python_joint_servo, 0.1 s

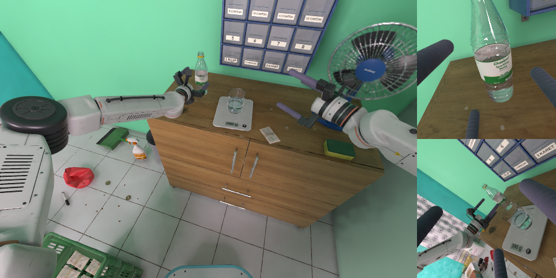R joints 155 93 22 126 -16 0 106, 638 -280 249, 82 57 -3, 57 -82 -6, 116. L joints 94 25 62 76 -21 37 112, 915 56 99, 94 -30 -17, -31 -95 0, 116. Torso joints 629. Camera 133 -3 584, 65 -1 -76, -1 -100 0
right.servo_j([2.698, 1.617, 0.385, 2.192, -0.284, -0.003, 1.844])
right.gripper.move(0.116)
left.servo_j([1.647, 0.440, 1.081, 1.325, -0.365, 0.641, 1.953])
left.gripper.move(0.116)
torso.move(0.629)

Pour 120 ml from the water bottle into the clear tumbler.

right.servo_j([2.704, 1.616, 0.378, 2.191, -0.283, -0.002, 1.844])
left.servo_j([1.695, 0.515, 1.059, 1.475, -0.363, 0.711, 1.910])
